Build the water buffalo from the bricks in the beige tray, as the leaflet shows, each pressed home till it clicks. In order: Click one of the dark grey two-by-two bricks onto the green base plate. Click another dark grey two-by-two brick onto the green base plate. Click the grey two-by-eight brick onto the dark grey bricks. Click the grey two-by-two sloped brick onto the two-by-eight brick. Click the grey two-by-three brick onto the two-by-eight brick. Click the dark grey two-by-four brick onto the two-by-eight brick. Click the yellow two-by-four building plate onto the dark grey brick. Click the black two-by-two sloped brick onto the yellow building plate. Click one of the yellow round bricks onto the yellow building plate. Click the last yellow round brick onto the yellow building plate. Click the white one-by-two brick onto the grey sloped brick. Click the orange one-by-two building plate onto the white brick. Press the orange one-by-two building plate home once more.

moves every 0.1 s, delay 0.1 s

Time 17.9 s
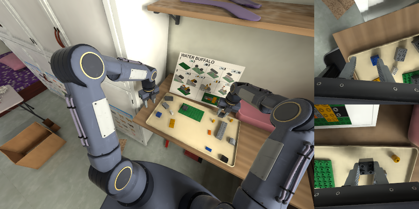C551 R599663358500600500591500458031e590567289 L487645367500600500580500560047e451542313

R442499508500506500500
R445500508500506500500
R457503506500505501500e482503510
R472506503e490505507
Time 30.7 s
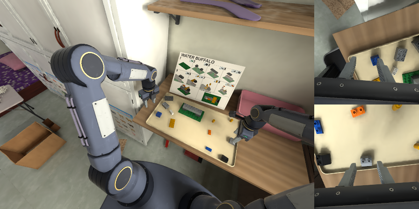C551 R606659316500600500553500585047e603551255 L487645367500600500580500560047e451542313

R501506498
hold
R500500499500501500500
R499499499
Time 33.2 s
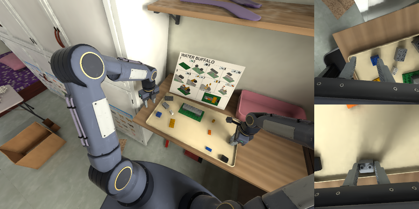C551 R607670316500600500553500585035e606556260 L487645367500600500580500560047e451542313

R500499499500500500497
hold
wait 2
R497488502501500500490
R492477506501504500490
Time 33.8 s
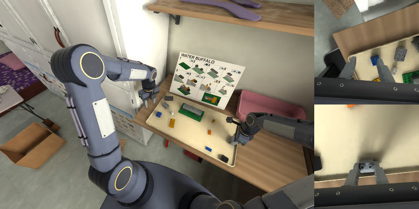C551 R607670316500600500553500585031e606556260 L487645367500600500580500560047e451542313

R482475516500520500490
R473482525500538500500
R468488531500548500500
R467490532500551500500
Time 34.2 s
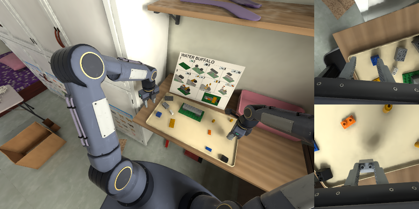C551 R601661322500600500574500567031e600552262 L487645367500600500580500560047e451542313

R467491532500551501500
R467492532500550501500
R467492532500551500500
R467492532500551500500
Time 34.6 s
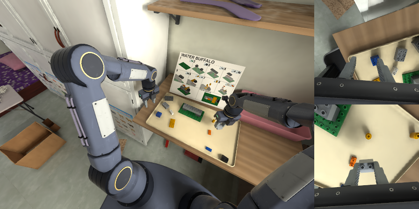C551 R587658336500600500600500501031e590552273 L487645367500600500580500560047e451542313

R467492531501551500500
R467492532501552500500e470507525
R467492532501551500500e470509524
R468493532500551500500
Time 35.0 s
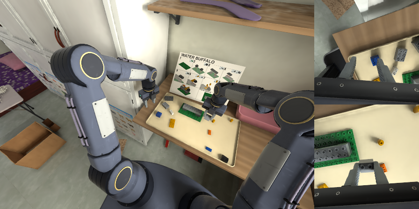C551 R574655350500600500574500433031e577553284 L487645367500600500580500560047e451542312

R467492532500551500500
R467492531501550500500
R467493531501551500500
R468496531501550500500
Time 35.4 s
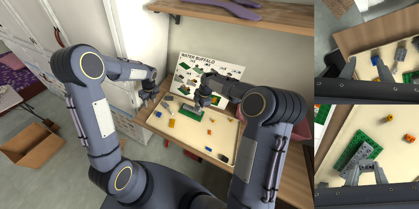C551 R560652363500600500511500401031e563558293 L487645367500600500580500560047e451542312

R474503525501541500500
R481510519501531500500
R491513509501517501500
R497511503
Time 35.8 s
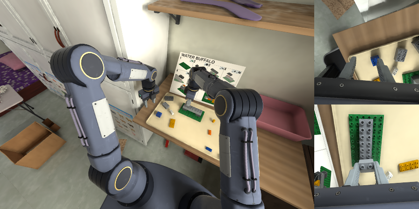C551 R549653375500600500453500412031e552567301 L487645367500600500580500560047e451542312

R501506499
R500502498500500500500
hold
hold
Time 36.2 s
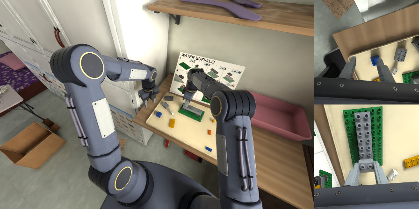C551 R548656376500600500448500415031e551569302 L487645367500600500580500560047e451542312

R501499499
hold
R501500499
R501501499
R501502499
R501502499
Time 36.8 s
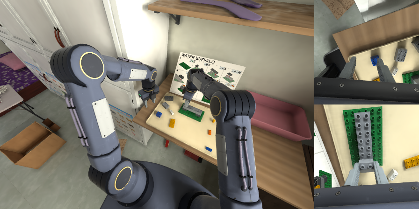C551 R548656376500600500448500415031e551569302 L487645367500600500580500560047e451542312

R500502499
R500502499
R500503499
R500505498
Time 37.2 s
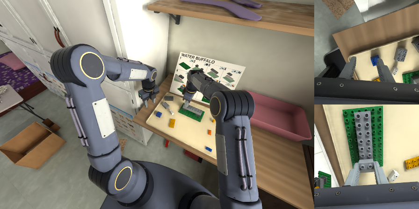C551 R548657376500600500448500415031e551569302 L487645367500600500580500560047e451542312

R500508498
R501511498
R501512498
hold
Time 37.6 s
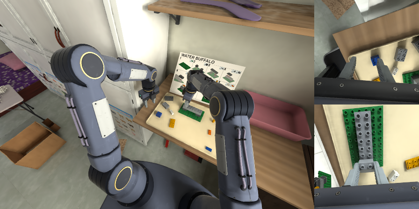C551 R548658376500600501448500415031e551570303 L487645367500600500580500560047e451542313

hold
R501505498
R501498498
R500496498
R500496498
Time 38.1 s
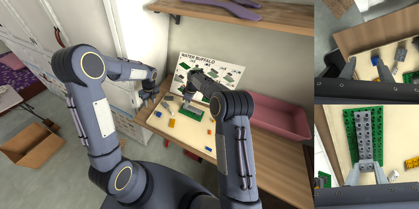C551 R548657376500600500448500415031e551569303 L487645367500600500580500560047e451542313

hold
hold
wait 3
R501499498
hold
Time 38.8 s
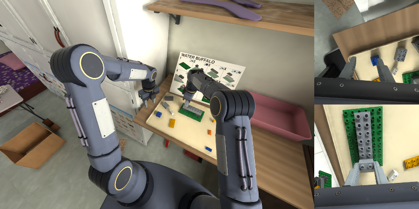C551 R548657376500600500448500415031e551569302 L487645367500600500580500560047e451542312

hold
hold
R500500499
R500501499
R501502499
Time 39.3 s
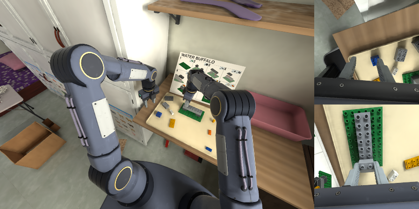C551 R548657375500600500448500415031e551569302 L487645367500600500580500560047e451542312

R501503499
R500505498
R500507498
R500509498
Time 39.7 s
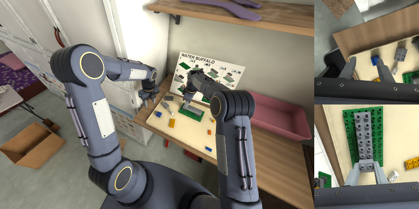C551 R549658376500600501448501415031e551569303 L487645367500600500580500560047e451542313

R500511498
R500512498
hold
hold
R500504498
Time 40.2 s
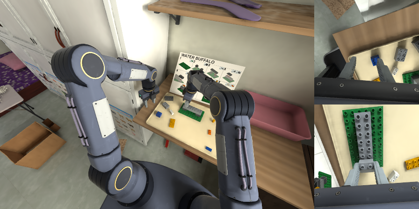C551 R549658376500600501448501415031e552570303 L487645367500600500580500560047e451543313

R500498498
R500496498
hold
hold
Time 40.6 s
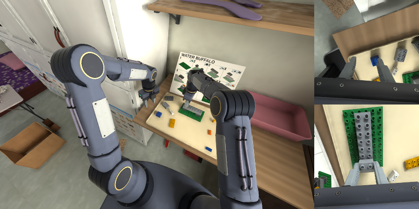C551 R549657375500600500448500415031e551569302 L487645367500600500580500560047e451542312

hold
R500499499
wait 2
R500500499
R500501499
R500502499
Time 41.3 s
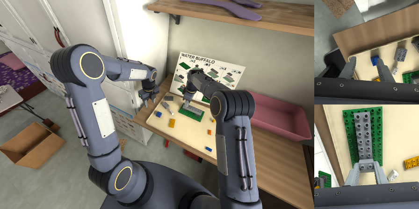C551 R548657375500600500448500415031e551569302 L487645367500600500580500560047e451542312

R500503498
R500505498
R500507498
R500509499
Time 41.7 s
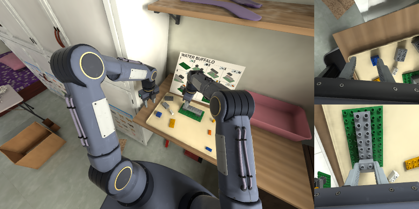C551 R548658376500600501448501415031e551569302 L487645367500600500580500560047e451542312

R500510499
hold
hold
R500504498
R500500498500500500510
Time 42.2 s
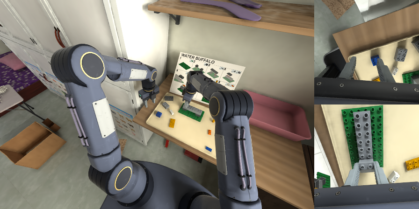C551 R548659376500600501448500415031e551570303 L487645367500600500580500560047e451542313

hold
hold
hold
R500499499
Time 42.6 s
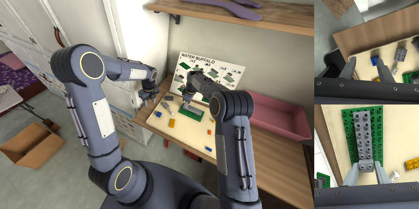C551 R548659375500600500448500415041e551569302 L487645367500600500580500560047e451542312

hold
hold
R502487496
R505477490500498500500 L502500499
R514479473500489500500 L508503503
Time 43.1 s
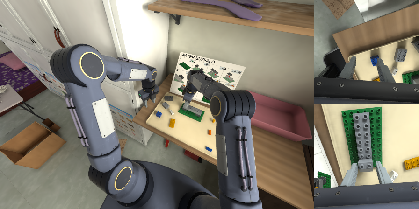C551 R549656374500600501448500415041e551568302 L487645367500600500580500560047e451542312

R523490454499478500506 L517508509
R529499444500472500500 L529515516
R530504441500470500500e533469465 L538520522
R529506441500470500500 L541522525
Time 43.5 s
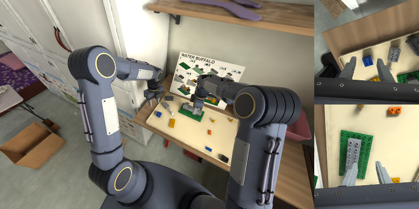C551 R558652356500600501477501403044e558555290 L496650372500600499580501560047e456546318

R529506440499469500500 L540522525
R528506441499469500500 L533517519501500499500
R529506441499469500500 L524513513
R529506441500470500500 L514508508
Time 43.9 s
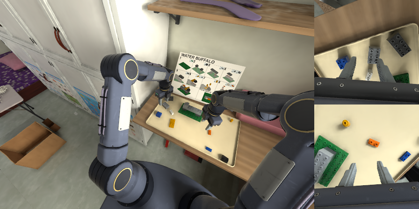C551 R569655332500600501522501402047e571545275 L510658381500600499580501560047e469556329

R529506441500470500500 L508506504
R529506441499469499500 L503503502
R528506442499470499500 L501501500
R522505452499477500500
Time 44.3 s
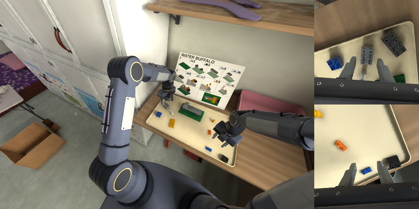C551 R581658308500600501561500421047e581540258 L513661383500600500580500560047e472559331

R517505464499484500500
R512505476500491500500
R506504486
R502502493
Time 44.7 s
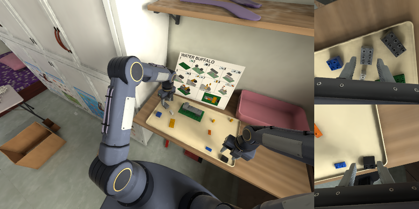C551 R588660294499600501576501435047e585538248 L514661383500600500580500560047e472559332

hold
hold
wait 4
R499500500
hold
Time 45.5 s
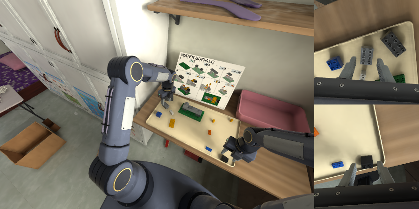C551 R588661293500600500576501435047e585538247 L514661383500600500580500560047e472559332

hold
hold
R500499499 L499509499500500500497
L499518499
L499520499
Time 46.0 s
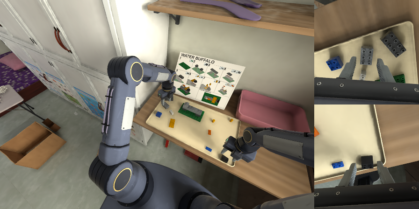C551 R588661293500600500576501435047e585539247 L514662383500600500580500560047e473560332

L500515499
L500510499
L499506499500500500497
L499502500
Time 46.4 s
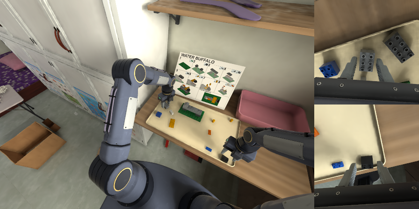C551 R588661293500600500576501435047e585538247 L514669383500600500580500560044e474563334

L499500500500500500497
hold
L500499499501500500497
hold
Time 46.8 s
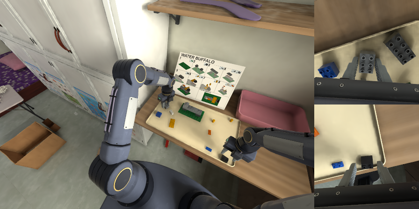C551 R588661293500600500576501435047e585538247 L513670383500600500580500560038e474563335

L500499499500500500497
hold
L499499500500500500497
hold
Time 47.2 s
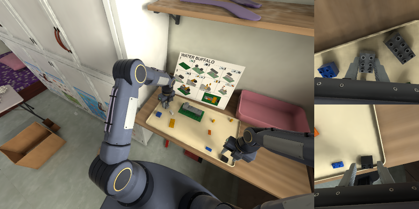C551 R588661293500600500576501435047e585538247 L514670383500600500580500560032e474563334

L499499499
hold
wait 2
L500488499500500500490
L501474499500499500490e493490494
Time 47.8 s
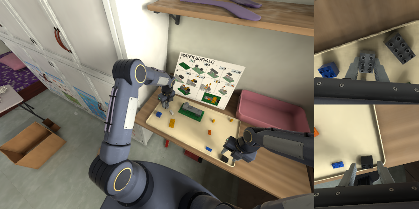C551 R588661293500600500576501435047e585538247 L514670383500600500580500560031e474563334

L507459498500495500490
L515454495500491500500
L533463489500489500500
L548479485500488500500
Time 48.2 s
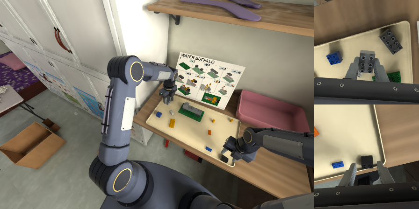C551 R588661293500600500576501435047e585539247 L517655382500600500576500565031e473557330

L558492483500487500500
L559497482500487500500
L559500481500488500500
L553502484500489499500
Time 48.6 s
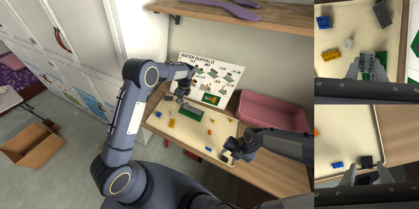C551 R588661293500600500576501435047e585539247 L539650376500600500563500578030e487559326

L539509488500492499500
L523514492500495499500
L509514497
L502510499501499500500
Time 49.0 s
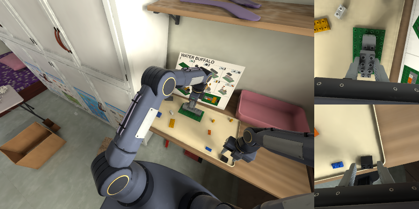C551 R588661293500600500576501435047e585539247 L556653370500600500553500585030e499565324

hold
L499502499500500500500
L499499500
hold
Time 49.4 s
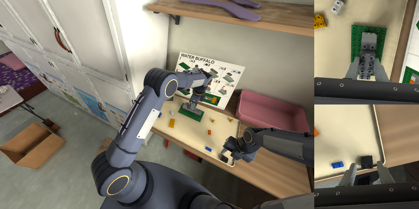C551 R588661293500600500576501435047e585539247 L557656370500600500552500586030e500567325

hold
L498500500
L497501501
L497502501
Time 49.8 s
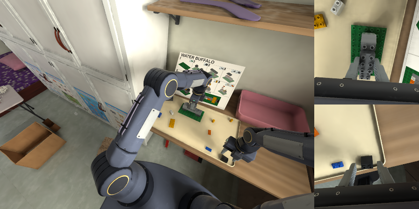C551 R588661293500600500576501435047e585539247 L556656370500600500552500585030e500567325

L498502500
L498502499
L499503499
L499505500
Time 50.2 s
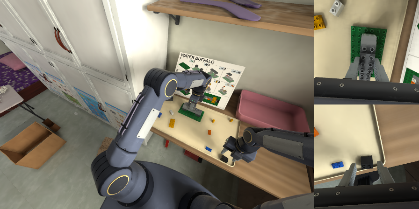C551 R588661293500600500576501435047e585539247 L556658371500600500552500585030e500567325

L499508500
L499510500
L499512500
L499511500
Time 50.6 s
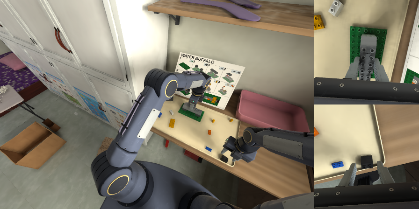C551 R588661294500600501576501435047e585539248 L556659371500600500552500585030e501568326

hold
hold
L499505499
L499501499500500500510
L499500499
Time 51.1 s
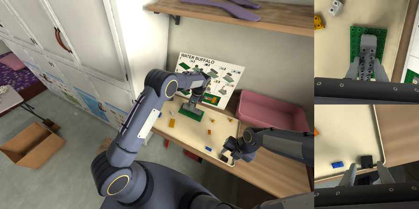C551 R588661294500600500576501435047e585539248 L556659371500600500552500585030e501568326

hold
hold
hold
hold
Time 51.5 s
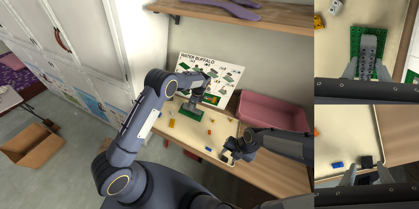C551 R588661293500600500576501435047e585539247 L556659371500600500552500585040e501568325

hold
L499499500
L499497500
L498487500
L495477503500499500500
L480478514500493500500e484493504
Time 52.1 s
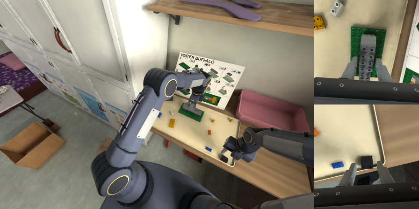C551 R588661293500600500576501435047e585539247 L556655371500600500552500585040e500567325

L463487527500486500506
L451500537500482500500
L450511538500482500500
L451516537500482500500
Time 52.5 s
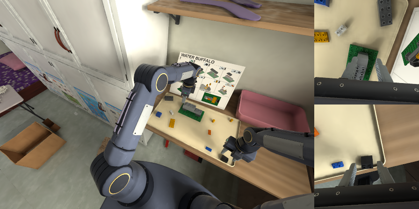C551 R588661293500600500576501435047e585538247 L541652383500600500534500594040e493564328

L452516536500482500500
L458513531500485500500
L468511524501490500500
L480508514501495500500
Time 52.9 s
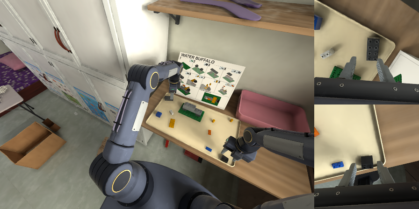C551 R588661293500600500576501435047e585538247 L523658397500600499512501599046e486569335

L489506508
L495503503
hold
hold
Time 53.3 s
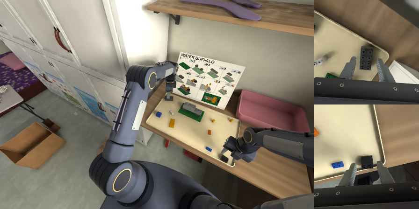C551 R588661293500600500576501435047e585538247 L519661401500600500509500600046e483571337

hold
L500508499500500500497
L500517499
L499520498
L499515499
